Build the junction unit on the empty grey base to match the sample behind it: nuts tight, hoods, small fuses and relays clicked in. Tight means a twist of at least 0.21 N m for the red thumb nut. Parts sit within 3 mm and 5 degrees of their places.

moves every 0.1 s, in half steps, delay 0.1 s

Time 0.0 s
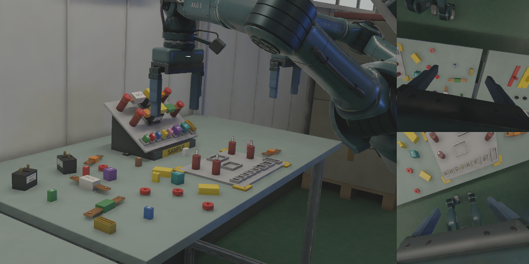C514 R564553586499600500563501578110e628512624 L492552495499600500437499422110e530502430

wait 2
L498502500500500502500
L494504501501500506500
L488506502502500511500
L484508501502500512500e507494495
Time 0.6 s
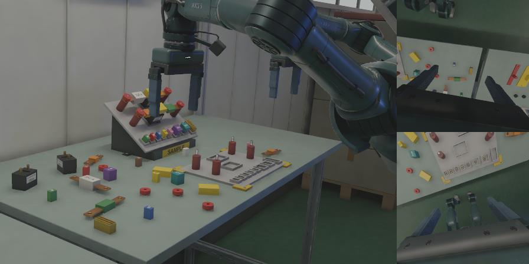C514 R564553586499600500563501578110e628512624 L491552495495600500437497422110e531503429

L480508501503500517500e511490496
L477508502505502521500e511492492
L473510504504504523500e512496490
L471510505506506525500e514494490
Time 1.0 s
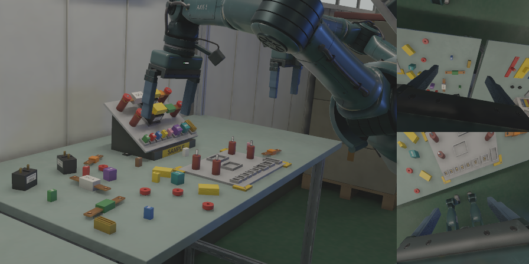C514 R564553586499600500563501578110e628512624 L486554495481598503437490423110e533501428

L470508507508506528500e516494486
L472506508509508530500e519492485
L472504510511514532500e519494483
L475502514511518534500e521496481
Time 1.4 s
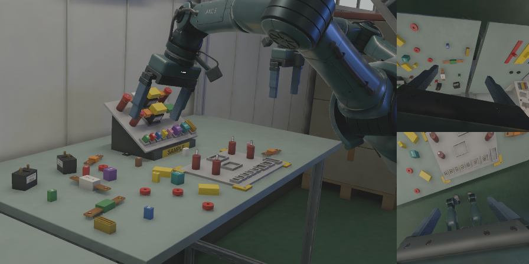C514 R564553586499600499563501578110e628512624 L480556497461591512435482426110e537499424

L483500519513520534500e524498480
L492498525517524533500e526498478
L499492530519528533500e527500474
L508488536521532534500e527506472
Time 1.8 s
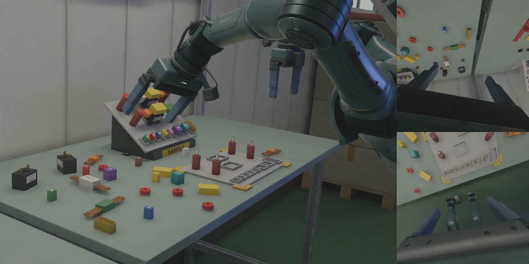C514 R564553586499600499563501578110e628512624 L477555502443576530429472436110e542499420

L518484539523536532500e528514468
L525474543527542533500e528522462
L527460545531544533500e523534459
L525448543535544536500e517548458
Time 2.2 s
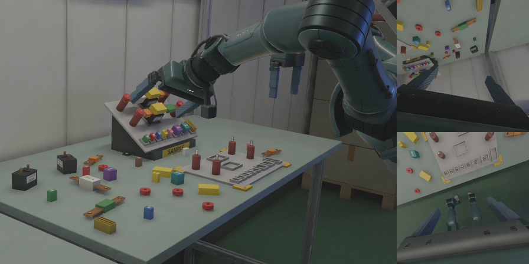C514 R564553586499600499563501578110e628512624 L482550510441553561420464452110e547504412

L522438540536544540500e508560461
L517432535534542542500
L515430533531540546500
L517434531529538547500
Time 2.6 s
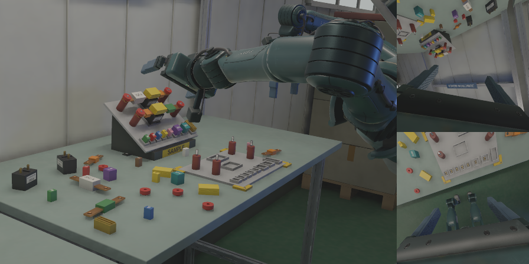C514 R564553586499600499563501578110e628512624 L486537517451522585419452466110e548513407

L525442534526538549500
L536450540522540550500e460582508
L549460545518544554500e452574522
L563472549513546555500e448558530
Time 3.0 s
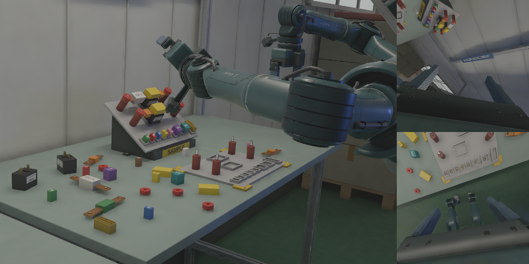C514 R564553586499600499563501578110e628512624 L492526525477491597433429478110e542530406

L572484552511546557500
Re500502500 L580496554507546558500e448536546
L585508550501548559500e447524552
L591520549496550562500e446512558
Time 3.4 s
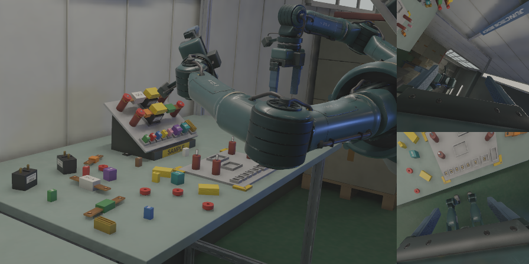C514 R564553586499600500563501578110e627512624 L511524537522485596468406493110e528542417

Re500500500 L586536544492548560500e450498561
L579544537490548561500e453488561
Re500502500 L568552529486546563500e459476562
L555562521482544562500e466466561
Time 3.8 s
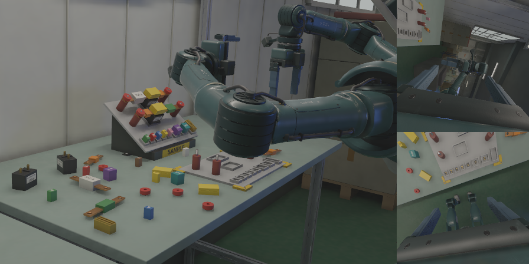C514 R564553586499600500563501578110e627512624 L526531545553506585507400503110e521541427

L540564513478542561500e470462560
L524564504474538561500e476456557
L507560497472534558500e483450552
L491554490473530556500e490446549
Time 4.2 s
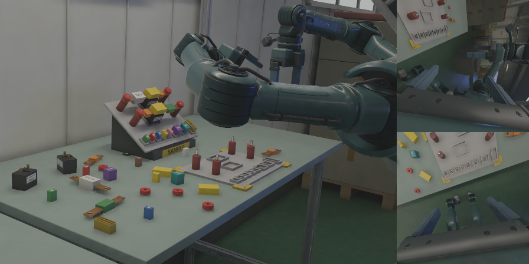C514 R564554586500600500563501578110e627512624 L533547546563551559556418511110e513531442

L478546484471526556500e497440542
L467538480469522554500e501440541
L459526477470520550500e504446537
L453516476470516546500e507450532
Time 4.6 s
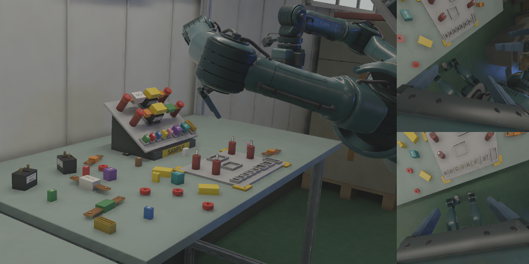C514 R564553586499600500563501578110e627512624 L527555542545583534585449513110e513519451

L450508474473512544500e510452528
L452500474475508539500e513454522
L454494474476506535500e513458520
L457488477479506531500e513462518
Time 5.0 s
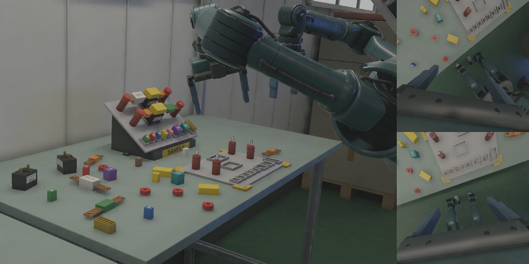C514 R564553586499600500563501578110e627512624 L516555537520597514597479513110e516509456

L463486480481504527500e514468514
L469486481484502522500e512474512
L476486484487500516500
L482490489492500513500
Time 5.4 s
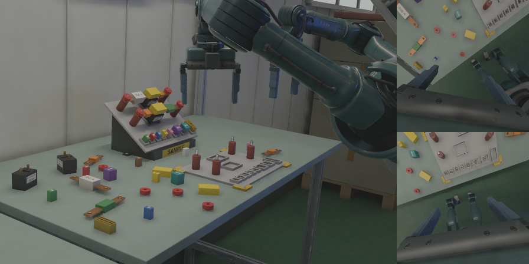C514 R564553586499600500563501578110e627512624 L509552533503600502599496513110e518503458

L489494494495500507500
hold
hold
hold
R510502504500504500500 L496510497500496500460
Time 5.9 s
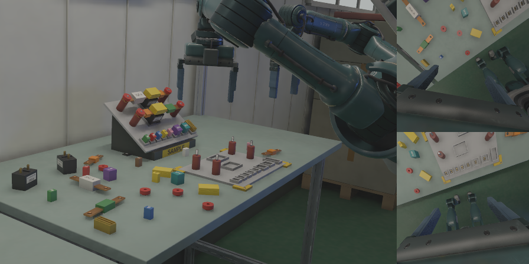C514 R564553586499600500563501578110e627512624 L508552532500600500599500513110e519502459

R521504508500512500500 L489524494500488500460
R540508515500522500500 L478546486500478500460
R557510522500532500500 L467564480500470500460
R572512528500540500500 L459578477500464500460e491526482
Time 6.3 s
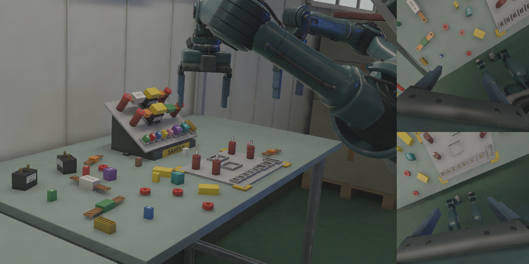C514 R570555588499600500572501570110e635513628 L504559530500600500597500524085e517506457

R582514532500546500500e588506522 L456586474500458502460e490528484
R578514529500542500500e584506518 L456590474500456502461e488532486
R567512525500536498500 L456592474502458500500e484544487
R546508518500526498500 L454592474502458500500e484552487
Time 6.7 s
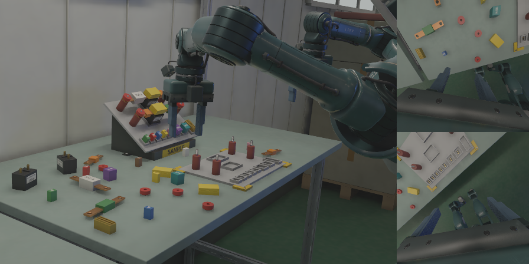C514 R587558594499600500590501544110e653515632 L495577525500600499585500553049e514514454

R527506510500516498500 L454592474500456500500e485554491
R513502504 L454592474500456500500e487554494
R504500501500502500500 L456590474500458502500e488552496
L459582477500462502500e492540501
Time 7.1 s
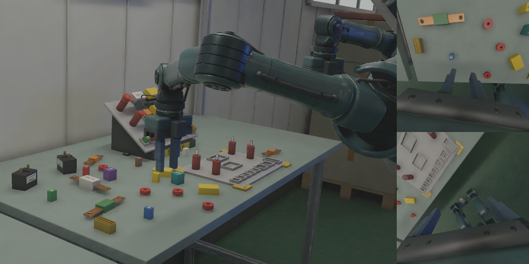C514 R592559596499600500594500535110e657516632 L485597519501600500564500577032e511525453

L466572482502468500500e493530507
L480554489502482500500
L493534495500492502500
L498516500500498502500
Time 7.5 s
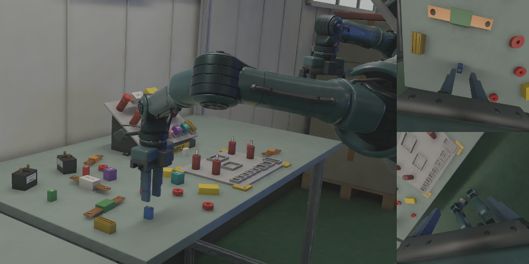C514 R592559596499600500594501534110e657516632 L479611516500600500547500588032e510530454

hold
hold
hold
L500504498
L501510496
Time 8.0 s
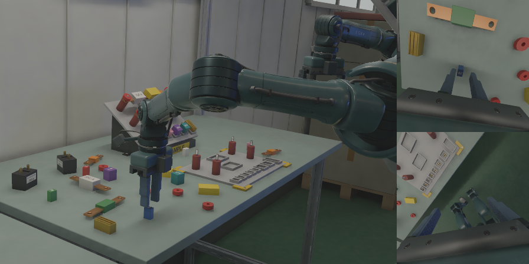C514 R592559596499600500594501534110e657516632 L479612516500600500547500588032e510531454

L499520494502498498500
L499526492502496498500
L499522494
L499514496
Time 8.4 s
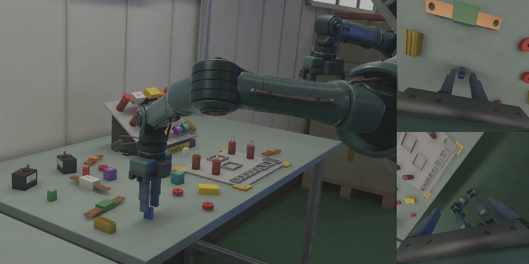C514 R592559596499600500594501534110e657516632 L479616514500600501546499589032e510532453

L500506498
hold
hold
L500500500500498500468
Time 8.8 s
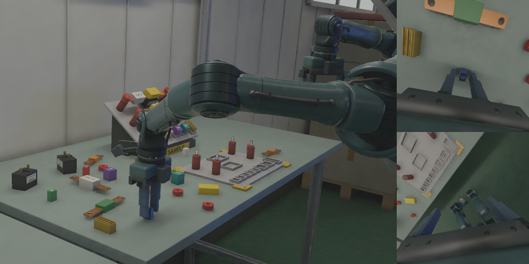C514 R592559596499600500594501534110e657516632 L479618514500600501545499589032e510533453

hold
hold
hold
hold
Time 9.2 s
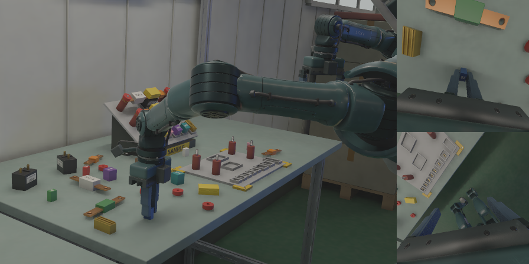C514 R592559596499600500594501534110e657516632 L479618514500600501545499589013e510533453

hold
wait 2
L500488500
L500474502500504500500
L506456511502512500500
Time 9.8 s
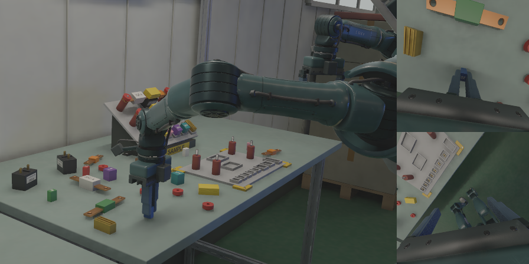C514 R592559596499600500594501534110e657516632 L479616514500600501546499589013e510532453

L515450521500522500500
L525462534500536500500
L535480546500550500500
L544494554500560500500e494492539
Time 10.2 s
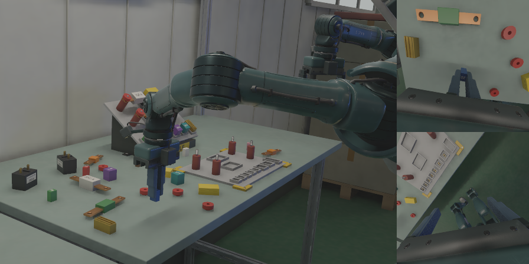C514 R592559596499600500594501534110e657516632 L483608519500600501563499578013e510529453

L547500558500566500500e495490544
L549500563500568500500
L549500563500568498500
L549500563502568498500
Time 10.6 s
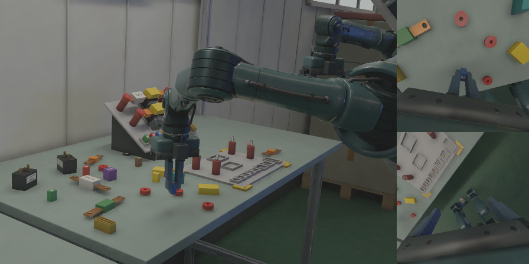C514 R592559596499600500594501534110e657516632 L494607534501600501594499533013e509528465

L549502561502568498500
L549500561502568500500
L549500561500568500500
L549500561500568500500
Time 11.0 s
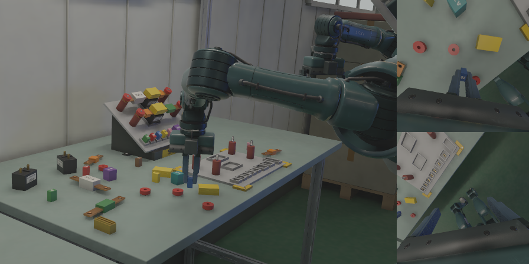C514 R592559596499600500594501534110e657516632 L504608547501600500599499483013e509529476

L549500561502568500500e508498560
L549500561502568500500e510502560
L547500560502568500500e512506561
L549500561500568500500
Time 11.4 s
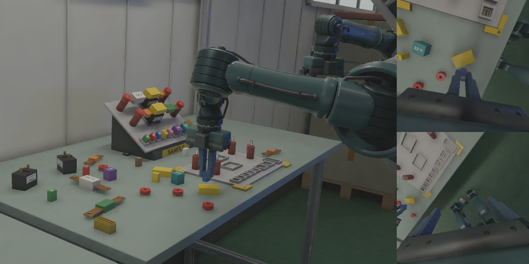C514 R592559596499600500594501534110e657516632 L513608558501600500582499442013e511529486

L549500561500568500500
L549500561502568500500
L547500560502568500500
L547500560502568500500
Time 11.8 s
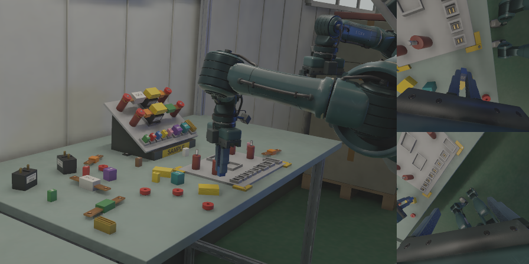C514 R592559596499600500594501534110e657516632 L525608573501600500537499407013e516532502

L549500561502568500500
L549500561502570500500
L547500560500568500500
L545500560500566502500
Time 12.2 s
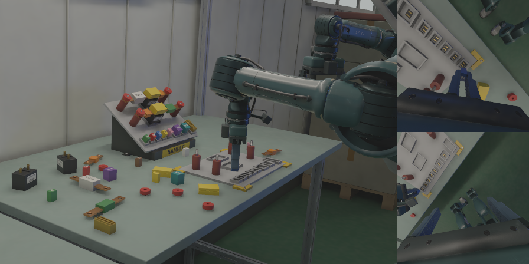C514 R592559596499600500594501534110e657516632 L534608584501600500493500400013e521535512

L544500556502564502500
L537506545502552500500
R500500500 L527512535502538500500
L515518521502522500500
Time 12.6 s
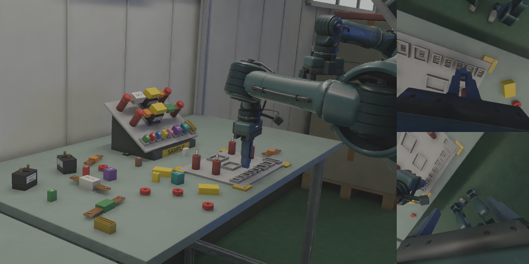C514 R592559596499600500594501534110e657516632 L543609596500600500450500413013e531539524

L505522509
L500516502500502500500
hold
hold
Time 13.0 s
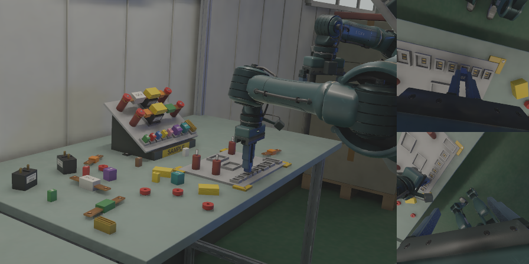C514 R592559596499600500594501534110e657516632 L543612597500600500446500416013e532541526

hold
L498500498
L496502497
L496504497498500502500
L498506498
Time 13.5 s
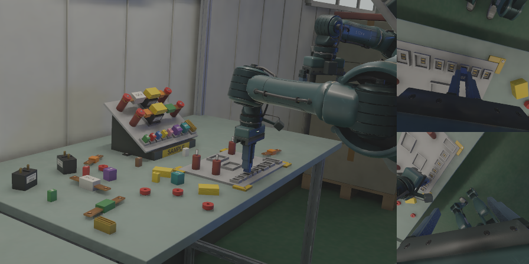C514 R592559596499600500594501534110e657516632 L543612597500600500447500416013e532541525

L500508500
L500510500
L500512500
L500512500
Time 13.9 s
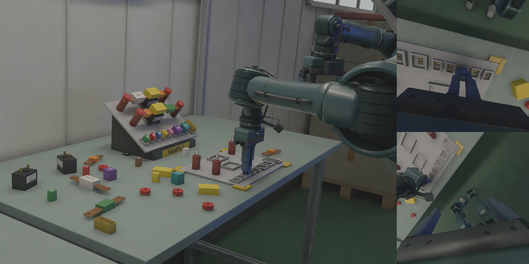C514 R592559596499600500594501534110e657516632 L542614597499600499447499415013e533542526

L502516500
L502518498
L502522498
L502524498
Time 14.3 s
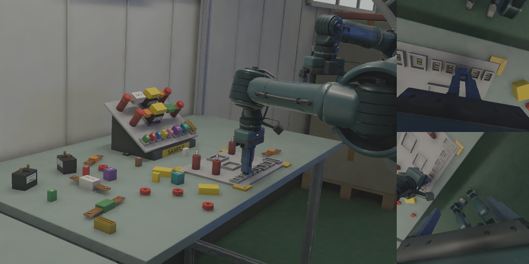C514 R592559596499600500594501534110e657516632 L542615597499600499447499415013e533542526

hold
L502512500
L502506500
L502500500
L502498500
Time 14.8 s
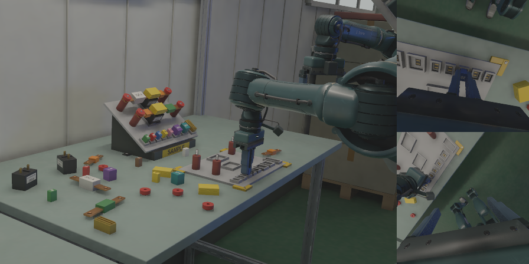C514 R592559596499600500594501534110e657516632 L542616597499600499447499415013e533543526

hold
hold
L502498500500500500510
L502498500500500500509
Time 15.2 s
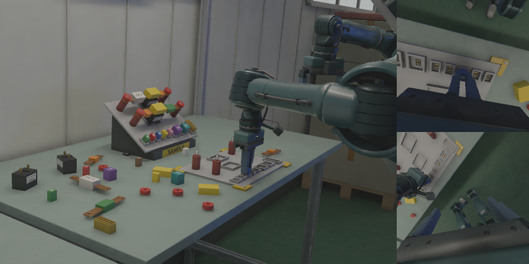C514 R592559596499600500594501534110e657516632 L543616597499600499447498416018e533543526

hold
hold
L498494498
L498480498
L493466491
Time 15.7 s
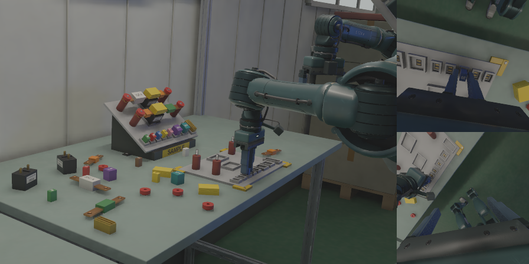C514 R592559596499600500594501534110e657516632 L543615597499600499446498416022e533542526

L484456475
L470462450
L455478428e446466432
L447494412
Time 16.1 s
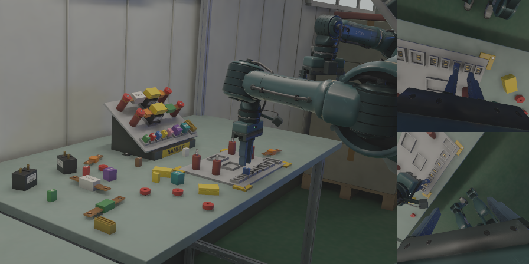C514 R592559596499600500594501534110e657516632 L539607591499600499446499416022e527537520

L445498404
L444500406
L447500412
L457500430
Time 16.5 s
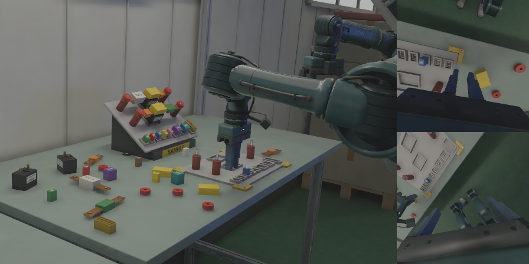C514 R592559596499600500594501535110e657516632 L528606571499600499447499415022e515533501

L471500453
L484500473
hold
hold
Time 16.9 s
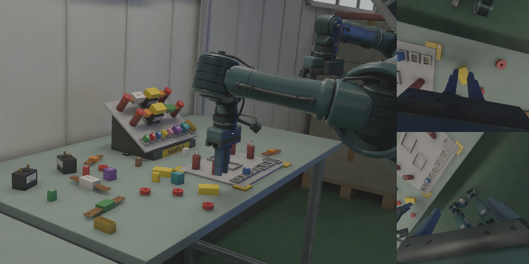C514 R592559596499600500594501534110e657516632 L522606560500600499446499416022e511532490

hold
B502501499
B508506497
B517512493
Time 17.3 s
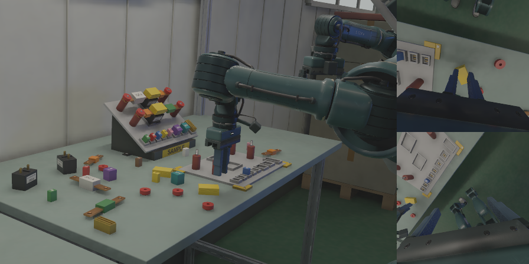C514 R592559596499600500594501534110e657516632 L521606560499600499446499416022e511532490

B526519490
B534524487
B541528484
B545531482
